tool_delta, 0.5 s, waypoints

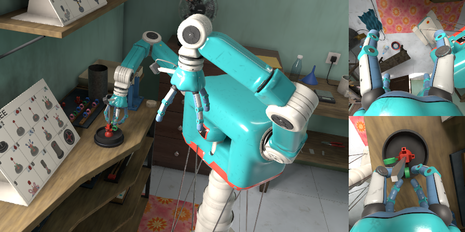R -184 783 1279, -14 97 -22, -21 19 96, 29, tips 0 -22 123, 21 0 123, 0 21 123, -21 0 123. L 69 419 759, 0 100 0, -52 0 86, 126, tips 0 73 123, 73 0 123, 0 -73 123, -73 0 123. Base. Camera 1679, 5 49 87, 99 -10 0

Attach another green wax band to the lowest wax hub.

R523512466495501462513t500494500i506500500m500507500r494500500 L500500500
